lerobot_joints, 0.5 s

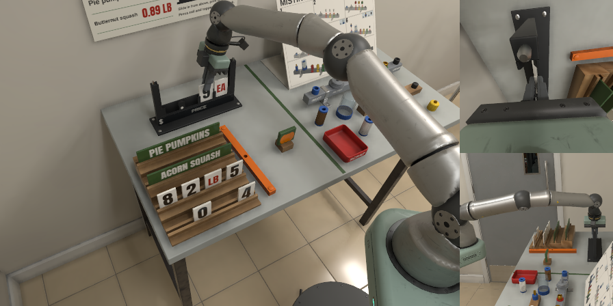R joints 58 75 50 41 -35 73 -70, 608 -458 104, 20 16 -97, -62 78 0, 4. Torso joints 591. Camera 416 369 807, 8 -63 -77, -98 -17 4
{"j1.pos": 58.4, "j2.pos": 74.8, "j3.pos": 50.2, "j4.pos": 40.5, "j5.pos": -34.9, "j6.pos": 73.0, "j7.pos": -69.8, "grip.pos": 3, "t1.pos": 590.7}

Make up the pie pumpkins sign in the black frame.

{"j1.pos": 58.6, "j2.pos": 74.4, "j3.pos": 50.5, "j4.pos": 40.4, "j5.pos": -34.4, "j6.pos": 73.5, "j7.pos": -69.9, "grip.pos": 19, "t1.pos": 590.7}
